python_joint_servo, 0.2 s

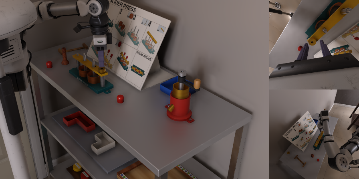R joints -53 99 69 125 70 101 152, 599 -66 124, -1 -1 -100, 73 68 -1, 40. Torso joints 595. Base. Camera -301 -924 745, 68 52 -52, 61 -79 -1
arm.servo_j([-0.933, 1.728, 1.207, 2.176, 1.220, 1.768, 2.659])
arm.gripper.move(0.040)
torso.move(0.595)
base.move(0.000, 0.000, 0.000)

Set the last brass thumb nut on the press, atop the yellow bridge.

arm.servo_j([-0.943, 1.795, 1.179, 2.036, 1.160, 1.824, 2.576])
arm.gripper.move(0.048)
